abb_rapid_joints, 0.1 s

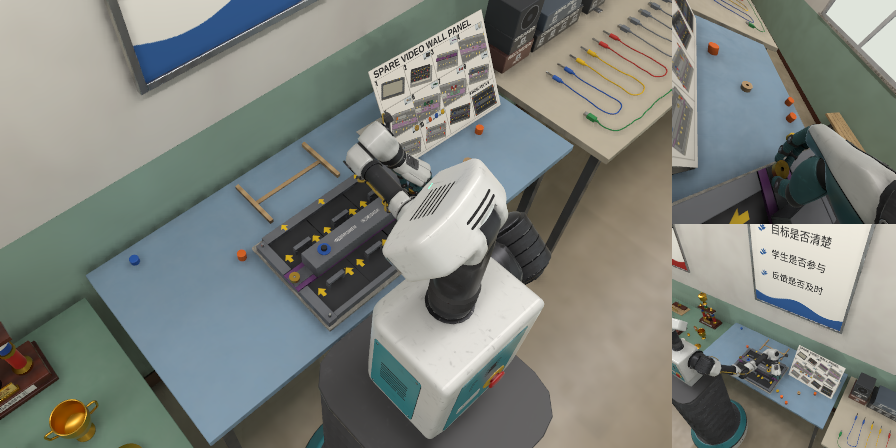R joints 33 14 51 -18 -108 125, 434 -453 56, 0 0 -100, -74 -67 0, 18, tips 14 30 124, 24 62 125, 6 64 125, -10 43 56, -22 42 51. Torso joints 437. Base. Camera -202 369 1367, 43 -37 -82, -66 -75 -1
MoveAbsJ [33.2,14.4,51.3,-17.5,-108.1,125.4], vmax, fine, tool0;
g_MoveTo 17.5;
Set_thumb [14.4,30.4,123.9];
Set_index [24.4,62.2,125.0];
Set_middle [5.7,63.6,124.6];
Set_ring [-10.0,42.7,56.0];
Set_little [-21.8,41.9,50.9];
Set_torso [436.9];
Set_base [0.0,0.0,0.0];

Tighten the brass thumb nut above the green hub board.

MoveAbsJ [31.2,14.2,54.3,-19.0,-106.8,120.9], vmax, fine, tool0;
g_MoveTo 4.5;
Set_thumb [13.4,30.4,123.9];
Set_index [24.4,63.2,125.0];
Set_middle [5.7,64.6,124.6];
Set_ring [-10.5,42.2,56.6];
Set_little [-21.1,41.0,51.6];
Set_base [0.1,0.1,0.0];
